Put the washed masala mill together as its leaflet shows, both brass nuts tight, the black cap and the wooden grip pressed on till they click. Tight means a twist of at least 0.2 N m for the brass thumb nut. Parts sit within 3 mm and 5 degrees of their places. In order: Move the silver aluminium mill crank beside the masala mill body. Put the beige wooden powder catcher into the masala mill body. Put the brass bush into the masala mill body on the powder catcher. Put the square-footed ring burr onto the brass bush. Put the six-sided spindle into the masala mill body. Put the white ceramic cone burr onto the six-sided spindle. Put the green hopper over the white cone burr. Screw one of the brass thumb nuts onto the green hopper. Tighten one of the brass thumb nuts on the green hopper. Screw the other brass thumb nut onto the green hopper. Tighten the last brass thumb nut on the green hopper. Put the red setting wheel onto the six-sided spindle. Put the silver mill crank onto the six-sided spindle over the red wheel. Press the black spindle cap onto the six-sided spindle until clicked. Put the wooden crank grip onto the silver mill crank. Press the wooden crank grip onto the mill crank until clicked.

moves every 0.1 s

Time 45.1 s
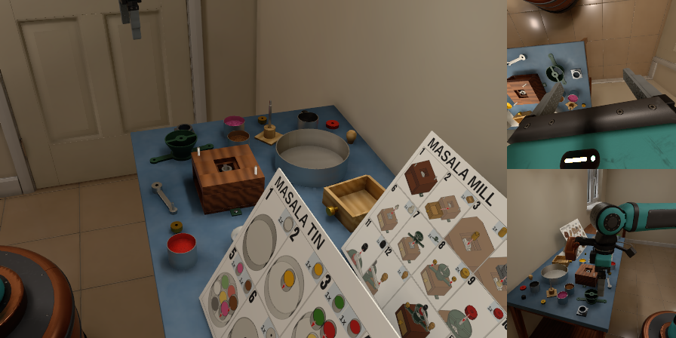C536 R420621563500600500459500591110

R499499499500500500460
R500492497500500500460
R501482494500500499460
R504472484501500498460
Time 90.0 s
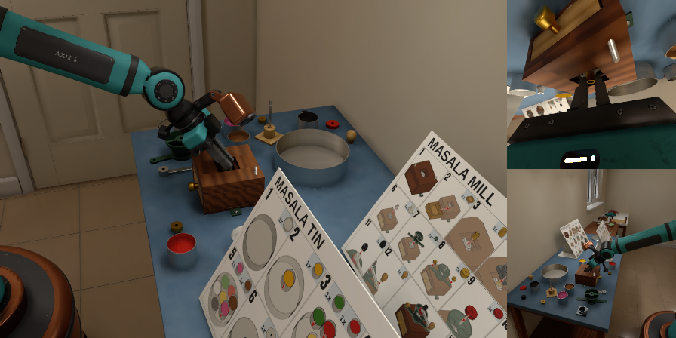C536 R485671486559581497506499600013

R500502500
hold
R499501500
hold
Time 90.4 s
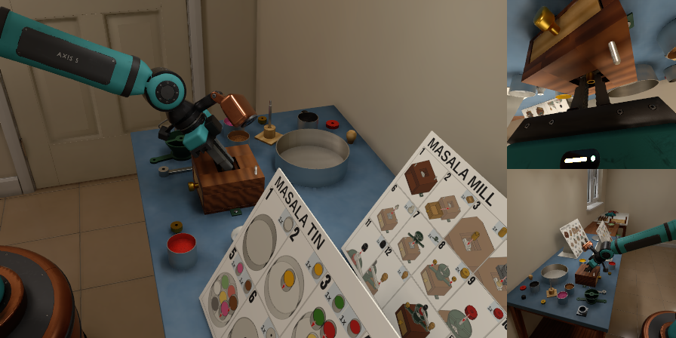C536 R485672486558581497506499600013

hold
hold
R499499500500500500510
R499499500500500500507
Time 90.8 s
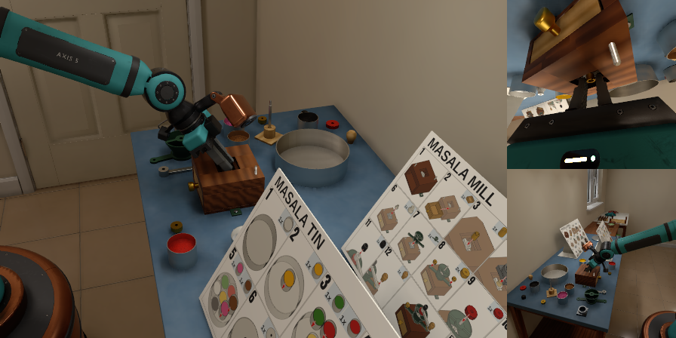C536 R485672486558581497506499600024

hold
hold
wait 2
R499487500
R499477501
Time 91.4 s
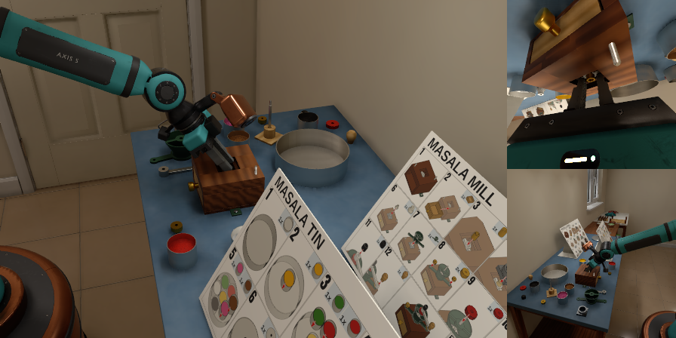C536 R485672486558581497506500600020

R496469506
R493472513
R486482527500498499500
R479491540500497497500
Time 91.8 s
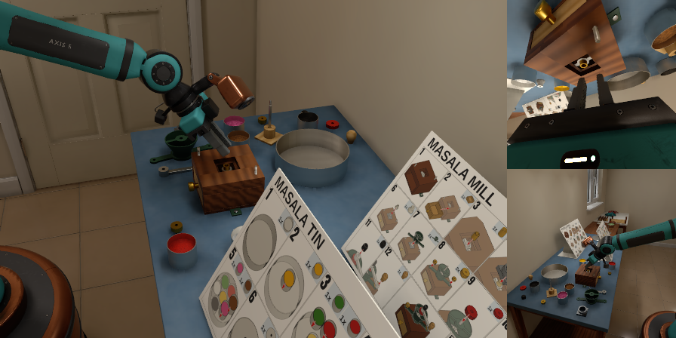C536 R483662490558581497506500600020

R472498551500496496500
R469501556500496496500
R468503559500496497500
R468504559500496497500
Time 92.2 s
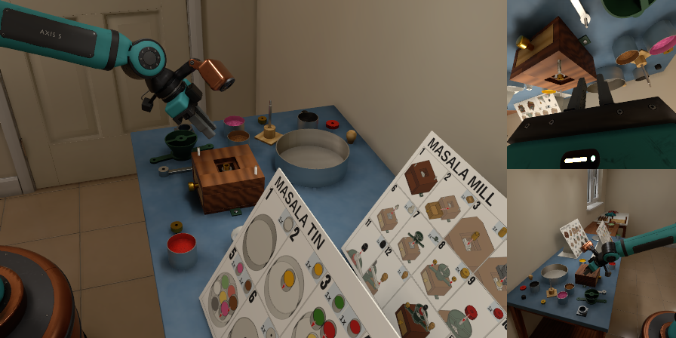C536 R473663509562578499501500600020

R467505559501496497500
R467507559501496497500
R467508559501497497500
R467510558500497497500
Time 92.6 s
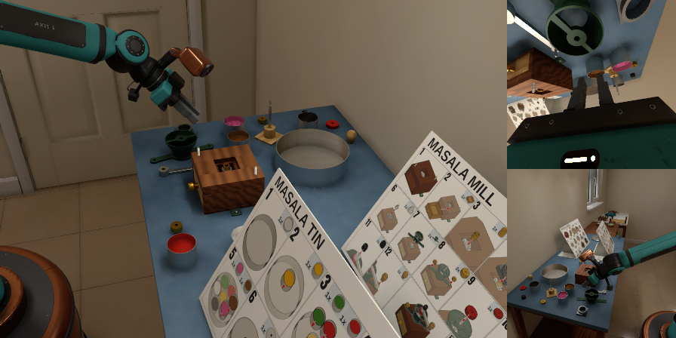C536 R461665529565576502497500600020

R470511554500497497500
R474513547501497498500
R483517533501498499500
R490519520
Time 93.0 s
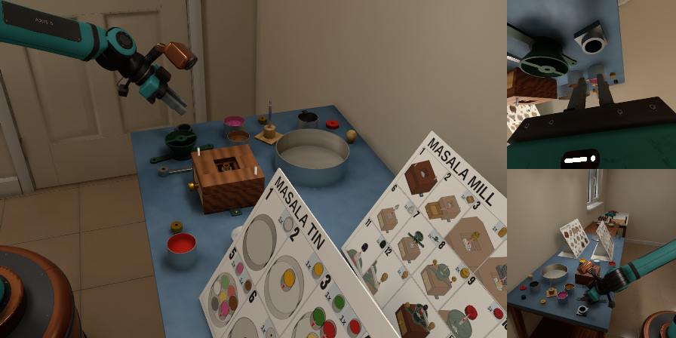C536 R452669547568573504494500600020

R496515508
hold
hold
hold
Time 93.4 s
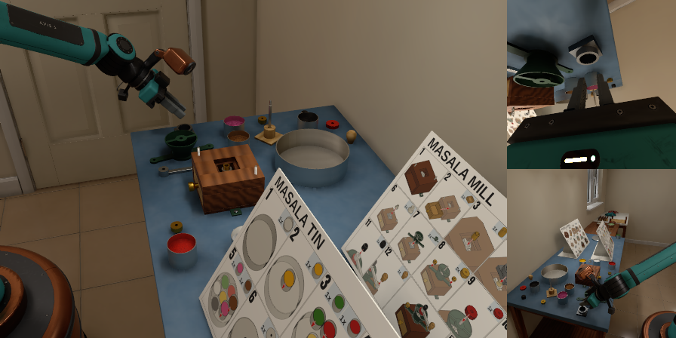C536 R451674549568574504494500600020

R500499500500500499500
hold
hold
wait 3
R500499498
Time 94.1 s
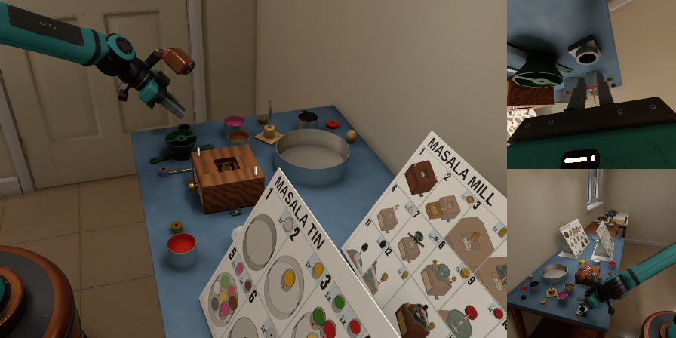C536 R451674549568573504494500600020

hold
hold
hold
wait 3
R499498499500500500540
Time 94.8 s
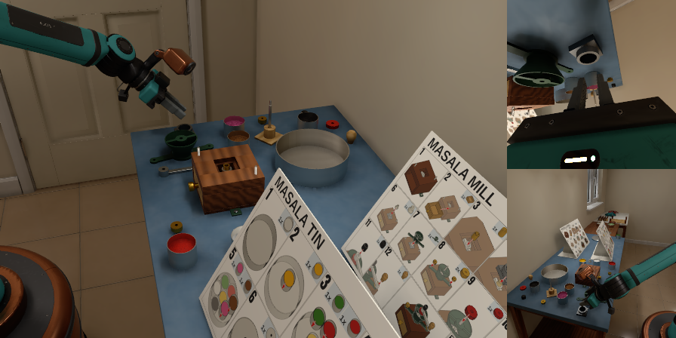C536 R451674549568573504494500600020

R499498499500500500540
R499498499500500500534
hold
hold
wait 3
